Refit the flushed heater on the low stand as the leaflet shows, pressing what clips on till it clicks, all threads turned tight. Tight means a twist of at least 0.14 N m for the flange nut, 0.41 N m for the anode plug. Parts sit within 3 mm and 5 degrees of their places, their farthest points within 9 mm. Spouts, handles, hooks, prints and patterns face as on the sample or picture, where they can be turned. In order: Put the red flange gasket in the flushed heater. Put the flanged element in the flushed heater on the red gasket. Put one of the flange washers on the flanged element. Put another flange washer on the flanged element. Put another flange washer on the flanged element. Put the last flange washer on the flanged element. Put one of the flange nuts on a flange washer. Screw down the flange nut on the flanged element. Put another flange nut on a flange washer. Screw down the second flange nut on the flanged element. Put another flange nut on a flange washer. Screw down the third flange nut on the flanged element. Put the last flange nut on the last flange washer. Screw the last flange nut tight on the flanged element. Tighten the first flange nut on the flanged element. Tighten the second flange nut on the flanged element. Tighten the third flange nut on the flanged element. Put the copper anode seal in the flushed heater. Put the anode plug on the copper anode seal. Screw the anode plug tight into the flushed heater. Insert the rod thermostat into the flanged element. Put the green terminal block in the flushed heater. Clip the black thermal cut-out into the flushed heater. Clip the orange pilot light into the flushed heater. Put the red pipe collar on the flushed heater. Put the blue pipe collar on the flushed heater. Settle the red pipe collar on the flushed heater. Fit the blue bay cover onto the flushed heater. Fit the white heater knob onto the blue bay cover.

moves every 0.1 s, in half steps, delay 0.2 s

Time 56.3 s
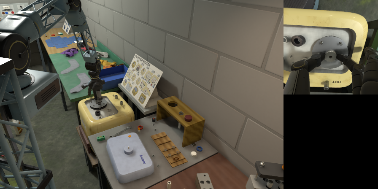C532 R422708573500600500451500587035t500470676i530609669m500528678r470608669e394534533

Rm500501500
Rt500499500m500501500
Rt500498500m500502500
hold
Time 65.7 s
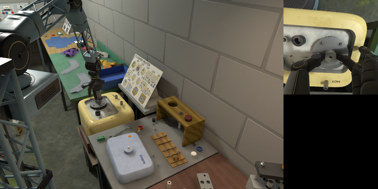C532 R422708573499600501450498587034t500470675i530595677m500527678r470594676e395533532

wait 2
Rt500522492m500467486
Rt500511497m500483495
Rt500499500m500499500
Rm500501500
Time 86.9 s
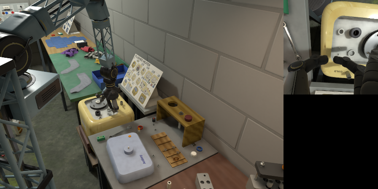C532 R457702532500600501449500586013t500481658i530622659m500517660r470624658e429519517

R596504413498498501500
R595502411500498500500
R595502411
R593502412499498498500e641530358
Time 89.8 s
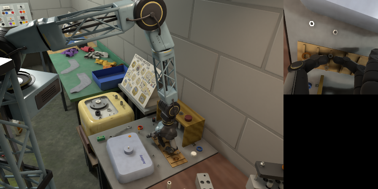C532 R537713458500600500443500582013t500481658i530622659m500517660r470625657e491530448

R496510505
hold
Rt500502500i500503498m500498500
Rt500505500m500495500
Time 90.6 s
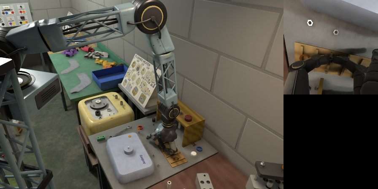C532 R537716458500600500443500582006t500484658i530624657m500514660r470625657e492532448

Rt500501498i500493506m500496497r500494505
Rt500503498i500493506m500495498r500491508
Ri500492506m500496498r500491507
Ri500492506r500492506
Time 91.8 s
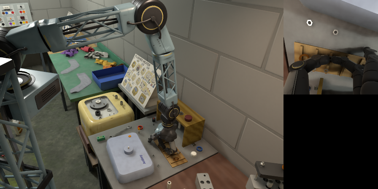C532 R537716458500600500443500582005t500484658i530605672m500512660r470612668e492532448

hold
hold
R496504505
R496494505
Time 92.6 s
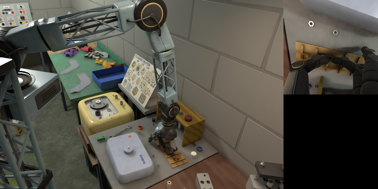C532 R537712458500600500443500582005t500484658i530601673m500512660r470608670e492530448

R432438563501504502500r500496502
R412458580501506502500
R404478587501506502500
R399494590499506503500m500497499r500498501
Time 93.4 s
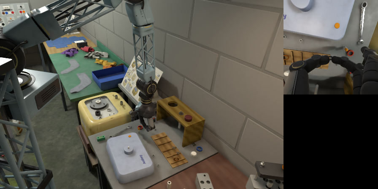C532 R507696484499600503450497586004t500485658i530600673m500512660r470601674e475511469

R394508590501506502500
R397508591501504502500
R396508589503504501500
R398508588504506503500
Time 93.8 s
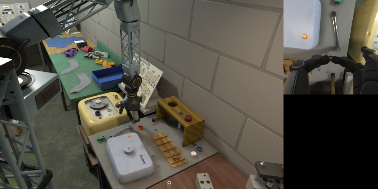C532 R486696502498600504454495589004t500485658i530600673m500512660r470600674e464511485

R398506588504506503500
R398506588501506502500
R396508589501506502500
R396508589503506501500
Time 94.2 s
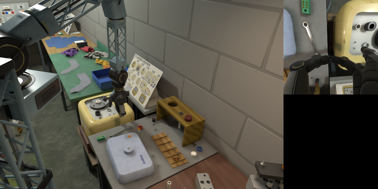C532 R466697519497600507458492590004t500485658i530600673m500512660r470600674e450512500

R398506588503506501500
R397506586501506502500
R397508586501504502500
R399512586503504501500
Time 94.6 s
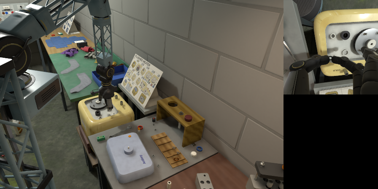C532 R445697537497600509462491592004t500485658i530600673m500512660r470600674e432514513

R404516583503506501500
R413520575
R427526563501504502500
R448532542
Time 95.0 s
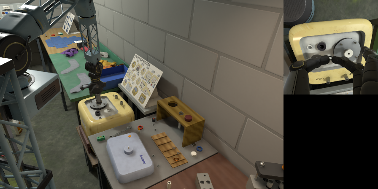C532 R425699554496599510466489593004t500485658i530600673m500512660r470600674e413518524

R473534522500502500500
R490528508
hold
hold
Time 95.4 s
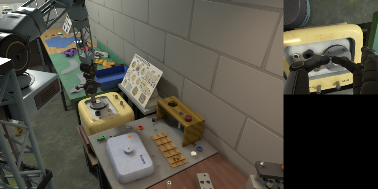C532 R416704562496599511467489594004t500485658i530600673m500512660r470600674e402524529

R496504502500500500500
hold
R496508502
R498512501
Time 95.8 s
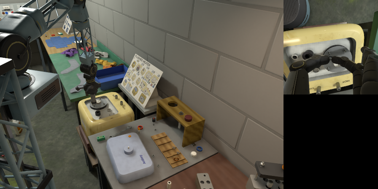C532 R416705562496599511468488594004t500485658i530600673m500512660r470600674e402525529

R498518501
R496522502
R496522502
R498522501
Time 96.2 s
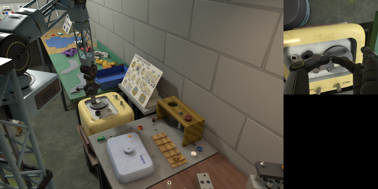C532 R417707562496599511467488594004t500485658i530600673m500512660r470600674e403527529

R498522501
R496522502
R496520502
R496516502
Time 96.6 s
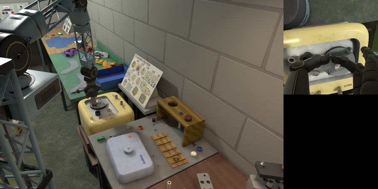C532 R417710562496599511467488594004t500485658i530600673m500512660r470600674e403530530

R496512502t500501499m500498499
Rt500501500m500499500
Rt500499500m500501500
hold
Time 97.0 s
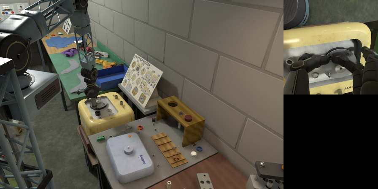C532 R417712562496599511467488594005t500485658i530600673m500512660r470600674e404532531

Rt500498500m500502500
Rt500498500m500502500
Rt500497500i500508496m500504500r500508495
Ri500516490r500516490
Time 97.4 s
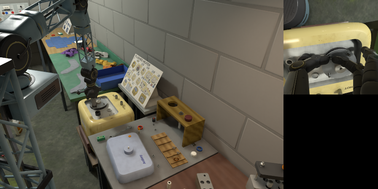C532 R417712562496599511467488594007t500483658i530600673m500514660r470600674e404532531

Ri500519488r500516490
Ri500514490r500514490
Ri500510492r500510492
Rr500507494
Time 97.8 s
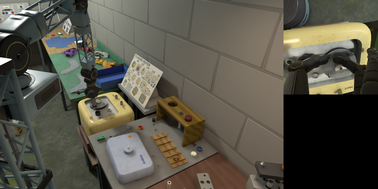C532 R417712562496599511467488594013t500481658i530617664m500517660r470615665e404532531

Ri500504497r500505496
Ri500502498
hold
hold
hold
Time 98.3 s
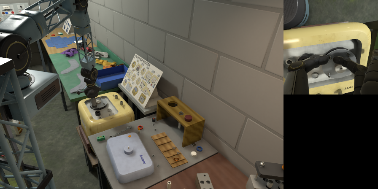C532 R417712562496599511467488594013t500481658i530624657m500517660r470625657e404532531

hold
R498506501
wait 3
R496490500
R501474497
R520462478
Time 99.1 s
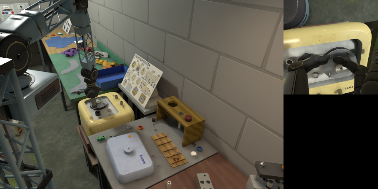C532 R417712561496599511467488594013t500481658i530624657m500517660r470625657e404532530

R542466452
R566474429
R580484413
R586492407
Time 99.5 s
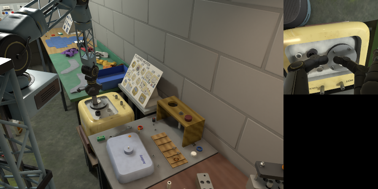C532 R421705557497599512467488594013t500481658i530624657m500517660r470625657e408524527

R584498408
R584500408
R583500406
R584498408
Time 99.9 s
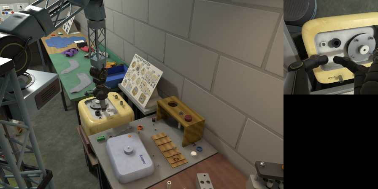C532 R440702538497599512467488594013t500481658i530624657m500517660r470625657e430519517

R585500410
R587500413498494501500
R586500416498484501500
R590500419497470499500
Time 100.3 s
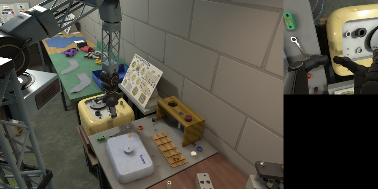C532 R459701517497599512467488594013t500481658i530624657m500517660r470625657e451516502

R594500421496460497500
R596500426497454495500
R597500428497452495500
R599502432497452495500e610538334
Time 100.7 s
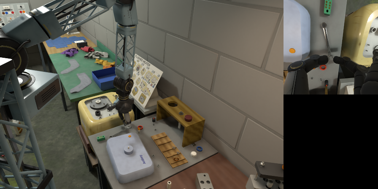C532 R479700499495599510450489586013t500481658i530624657m500517660r470625657e467514484

R601502435497454495500e606546327
R600502438497454495500e600554321
R603500439499454494500e595562315
R606502439499452494500e588572312
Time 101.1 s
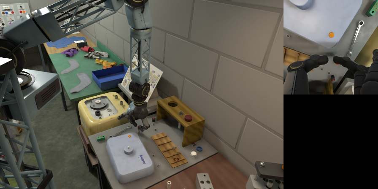C532 R501699484496600507423492563013t500481658i530624657m500517660r470625657e479513465

R604502440500452496500e582584309
R604506440502454495500
R604508440502454495500
R603518443501454493500
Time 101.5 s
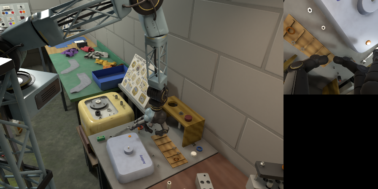C532 R524698470497600506406496533013t500481658i530624657m500517660r470625657e489516442

R596532450501456493500
R568548462502466495500
R539556476501478497500
R515552494
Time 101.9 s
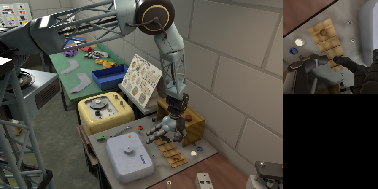C532 R547701457498600506400498501013t500481658i530624657m500517660r470625657e496525417

R503542505499496498500
R492526511499498498500
hold
hold
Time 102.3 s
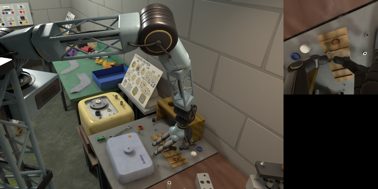C532 R554710452498600507400499491013t500481658i530624657m500517660r470625657e499537410

hold
hold
hold
R480506509
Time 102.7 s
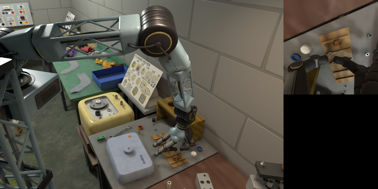C532 R554711452499600507400500491013t500481658i530624657m500517660r470625657e499537411

R480504509
R480504509
hold
hold
hold
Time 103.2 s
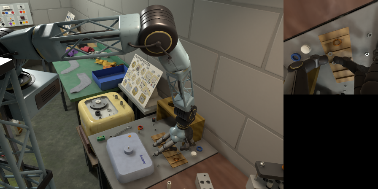C532 R554710452499600507400500491013t500481658i530624657m500517660r470625657e499537411

R482514508
R483524507
R483530507
R483528507
R482524508
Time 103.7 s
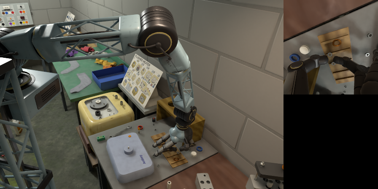C532 R554712452499600507400500491013t500481658i530624657m500517660r470625657e499538411

R481520511
hold
hold
R480510509t500501501m500499501
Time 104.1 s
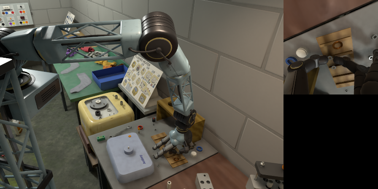C532 R554716452499600507400500491013t500481657i530624657m500517660r470625657e499542411

Rt500505501m500496501
hold
Rm500495500
R478510510498498501500t500499500m500499500
Rt500501498i500498502m500496498r500499501
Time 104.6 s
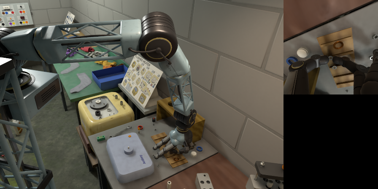C532 R554716452499600507400500491007t500484658i530624657m500514660r470625657e499542411

Ri500494505m500495497r500494505
Ri500493506r500491507
Rt500503499i500492506r500492507
Ri500492506r500492506
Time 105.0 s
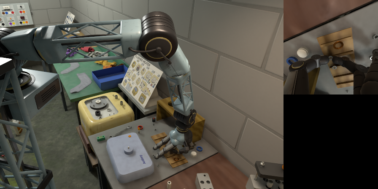C532 R554716452500600507400500492007t500484658i530623659m500514660r470623658e499541412

Ri500492506r500492506
Ri500492505
Ri500492505r500494504
Ri500492505
